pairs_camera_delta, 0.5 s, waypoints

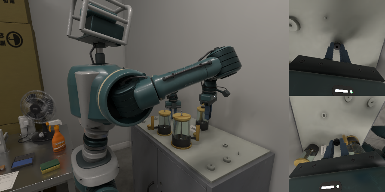R 324 103 866, 3 97 23, -62 20 -76, 19. L 212 155 1260, 3 97 23, 100 -4 2, 19. Base. Camera 487, -2 -97 -23

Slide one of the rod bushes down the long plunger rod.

R: position x=-128 y=-76 z=+1 rotation rx=-0.2 ry=-5.4 rz=-1.0 grip=-19 | L: position x=+0 y=+0 z=+0 rotation rx=+0.1 ry=+0.0 rz=+0.0 grip=-19 | base forward=+0 left=+0 turn_left=+0.0
